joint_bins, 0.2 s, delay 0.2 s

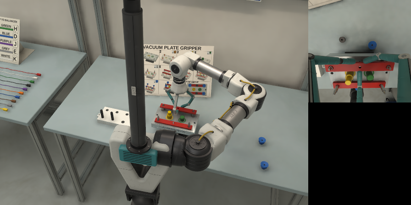R joints 96 35 -87 99 -87 96 9, 495 -73 89, -4 -2 -100, -58 -82 3, 29, tips 0 -19 166, 17 8 166, -22 13 168. Torso joints 306. Base. Camera -662 -225 1246, 71 17 -68, 22 -98 -2

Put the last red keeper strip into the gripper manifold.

128 128 128 127 128 128 128 20 128 128 128 128 128 128 128 128 128 128 128 128 128
